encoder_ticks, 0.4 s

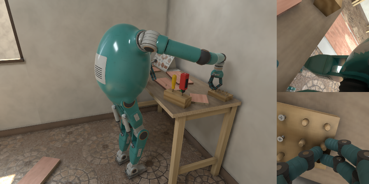R joints 65 50 -56 55 76 -81 -87, 567 -367 814, 0 0 -100, -21 98 0, 0, tips 0 -9 145, 12 11 147, -12 2 144. L joints 48 58 -66 125 -77 45 -92, 231 14 877, -31 -76 -57, -70 -22 67, 126, tips 0 75 145, 12 -74 147, -12 -73 147. Torso joints 485. Base. Camera -623 -1047 1325, 52 75 -41, 83 -56 1
2785,2619,1412,2678,2918,1121,1061,0,0,-9,145,12,11,147,-12,2,144,2597,2704,1298,3475,1170,2556,999,126,0,75,145,12,-74,147,-12,-73,147,485,0,0,2048

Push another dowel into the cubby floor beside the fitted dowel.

2784,2619,1412,2678,2918,1121,1061,12,0,-16,145,12,15,146,-12,13,146,2597,2704,1298,3475,1170,2556,999,126,0,75,146,12,-73,147,-12,-73,147,485,0,0,2048
